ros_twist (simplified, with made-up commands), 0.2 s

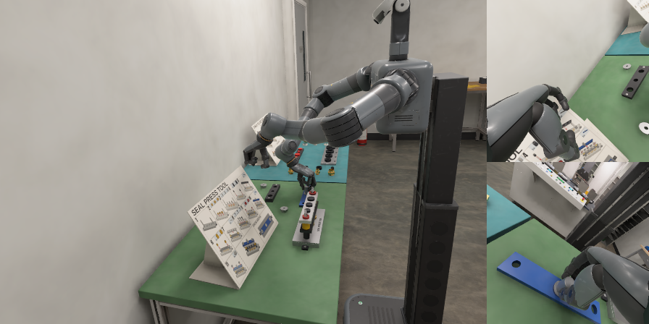R 411 -152 47, 0 0 -100, -99 14 0, 14, tips 17 31 123, 25 62 125, 6 61 124, -13 42 57. L 579 139 264, 0 1 -100, -92 39 0, 23, tips 17 -19 108, 26 -74 109, 6 -44 75, -13 -41 67. Base. Camera 262 1330 721, 28 -90 -33, -96 -27 -10

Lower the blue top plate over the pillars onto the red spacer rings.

right_twist: {linear: {x: 0.000, y: -0.002, z: 0.035}, angular: {x: 0.00, y: 0.00, z: 0.00}}
right_gripper: {position: 0.000}
right_thumb: {thumb_x: 0.000, thumb_y: 0.000, thumb_z: 0.000}
right_index: {index_x: 0.000, index_y: 0.000, index_z: 0.000}
right_middle: {middle_x: 0.000, middle_y: 0.000, middle_z: 0.000}
right_ring: {ring_x: 0.000, ring_y: 0.000, ring_z: 0.000}
left_twist: {linear: {x: 0.002, y: -0.001, z: 0.001}, angular: {x: 0.00, y: 0.00, z: 0.00}}
left_gripper: {position: 0.023}
left_thumb: {thumb_x: 0.000, thumb_y: 0.000, thumb_z: 0.000}
left_index: {index_x: 0.000, index_y: 0.000, index_z: 0.000}
left_middle: {middle_x: 0.000, middle_y: 0.000, middle_z: 0.000}
left_ring: {ring_x: 0.000, ring_y: 0.000, ring_z: 0.000}
cmd_vel: {linear: {x: 0.000, y: 0.000}, angular: {z: 0.00}}
